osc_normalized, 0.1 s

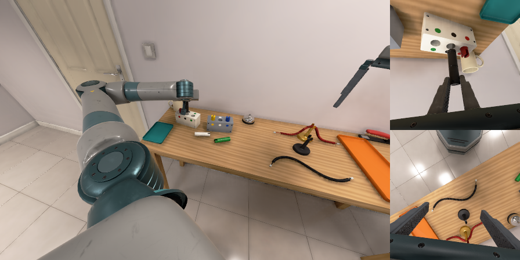R 713 45 345, 0 0 -100, 0 100 0, 128. L 473 691 187, 43 69 -57, -85 53 0, 24. Camera 103 73 558, 44 62 -65, 82 -58 0

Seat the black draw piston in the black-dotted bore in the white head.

[0.000, 0.000, 0.000, 0.000, 0.000, 0.000, -1.00, 0.000, 0.001, -0.024, 0.000, 0.000, 0.000, 0.99]
